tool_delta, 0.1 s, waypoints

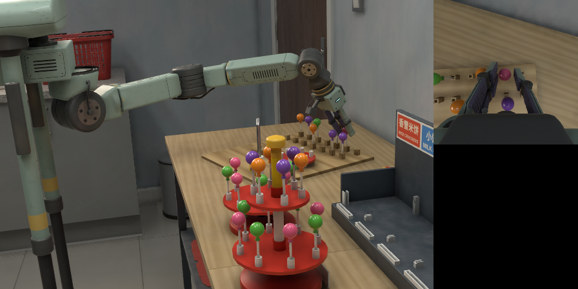R 362 460 1667, 45 86 22, 44 0 -90, 32. Base. Camera 544, -2 28 96, 100 6 0

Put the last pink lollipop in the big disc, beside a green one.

R500500499500500501486 B500500500
